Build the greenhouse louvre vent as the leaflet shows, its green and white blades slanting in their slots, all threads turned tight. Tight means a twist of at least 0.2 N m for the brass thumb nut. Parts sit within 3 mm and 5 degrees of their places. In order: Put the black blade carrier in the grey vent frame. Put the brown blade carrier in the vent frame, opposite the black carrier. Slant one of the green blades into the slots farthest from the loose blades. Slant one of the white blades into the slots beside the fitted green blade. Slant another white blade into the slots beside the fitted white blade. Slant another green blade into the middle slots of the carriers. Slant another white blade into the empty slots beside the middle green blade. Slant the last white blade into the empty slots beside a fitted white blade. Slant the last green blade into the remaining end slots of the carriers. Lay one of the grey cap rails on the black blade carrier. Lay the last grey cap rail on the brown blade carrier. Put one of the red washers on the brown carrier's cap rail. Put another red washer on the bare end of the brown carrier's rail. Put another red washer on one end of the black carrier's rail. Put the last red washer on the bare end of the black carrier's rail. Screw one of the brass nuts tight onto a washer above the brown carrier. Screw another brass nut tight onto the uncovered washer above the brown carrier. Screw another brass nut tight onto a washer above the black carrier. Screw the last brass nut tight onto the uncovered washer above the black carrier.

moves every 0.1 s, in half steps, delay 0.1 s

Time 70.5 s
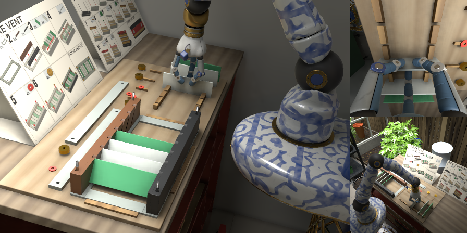C531 R521667582499600501431499572016t500484647i514508647m486508647e549550528

Rm507496499
Rm507496498
Rt500501500i496498499m509495497
Rt500502500i494498498m509494497
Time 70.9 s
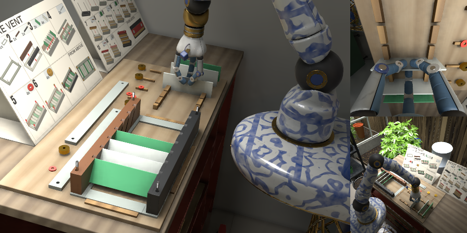C531 R521667582499600501431499572008t500487647i511506647m491505647e549550528

Rt500503499i492497497m510494495
Rt500504499i491498496m512493494
Rt500505498i490499495m514493492
Rt500506497i489499494
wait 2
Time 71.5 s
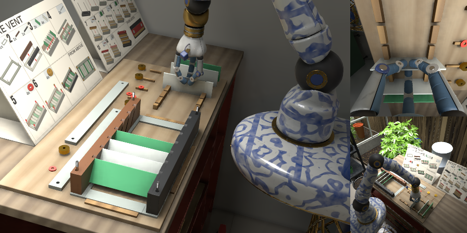C531 R521667582499600501431499572005t500488647i509504647m492504647e549550528

R500494500
R500486500
R500470500
R500456500
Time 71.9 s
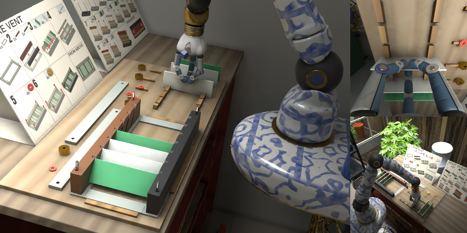C531 R521665582499600501431499572005t500488647i509504646m492504647e550549527

R497446495499500498500
R493444485496500500500
R484450457488500503500
R477458427480500505500
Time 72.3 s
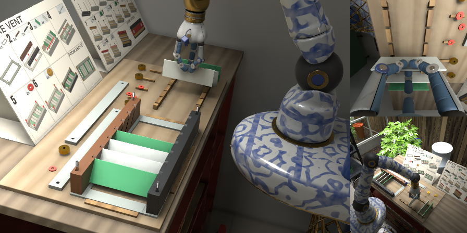C531 R520654579499600499431500572005t500488647i509504646m492504647e555545524

R467470401473500508500
R461480388468500508500
R461484383467500509500
R460486382467500509500
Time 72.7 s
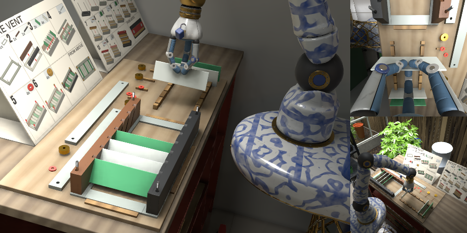C531 R512648558493598480431510571005t500488647i509504646m492504647e561542520

R460486380467500511500
R460488380467500511500
R460496382467500509500
R463502387469500510500
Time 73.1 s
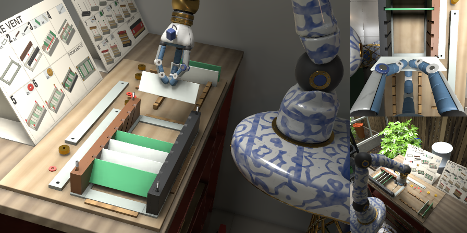C531 R504646532487590459430521568005t500488647i509504646m492504647e563540517

R470516408477500508500e477506489
R479526431485500505500e472510491
R486530456
R492524477
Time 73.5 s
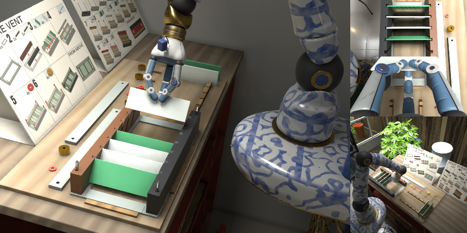C531 R498649514484583447429527564005t500488647i509504646m492504647e559541515

R497516488
R498510492
R500506496
hold
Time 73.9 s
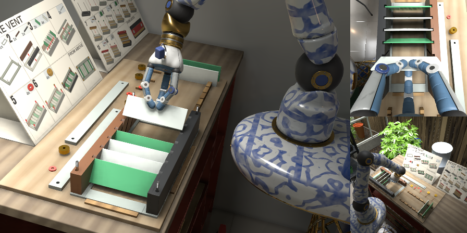C531 R497652512483583447428527564005t500488647i509504646m492504647e557543515

hold
hold
R499502498503500496500
R497504495507498492500
R498510492
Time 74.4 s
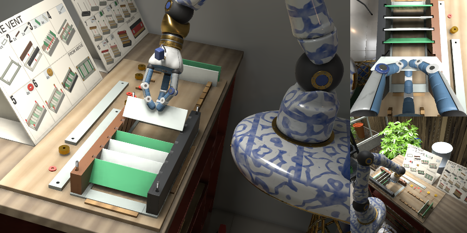C531 R497653511485584448429528565005t500488647i509504646m492504647e556543515

R498514490504500498500
R496520486
R495526480
R494532478
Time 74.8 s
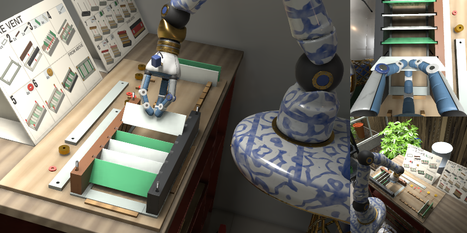C531 R496657509486585450429527565005t500488647i509504646m492504647e554544513

R493534477
R494532478
R496526482
R499516487
